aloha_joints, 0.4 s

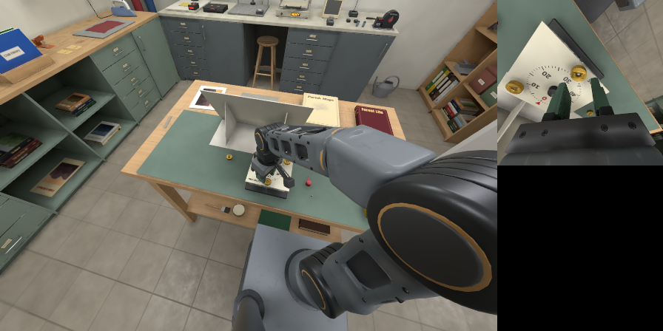R joints -38 1 127 0 52 160, 321 203 125, 1 0 -100, -85 53 0, 36. Torso joints 474. Camera 9 184 630, 55 14 -83, 25 -97 0
[-0.661, 0.013, 2.217, -0.001, 0.903, 2.789, 0.38, 0.474]

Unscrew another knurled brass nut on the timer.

[-0.644, -0.010, 2.274, -0.005, 0.878, 2.886, 0.38, 0.474]
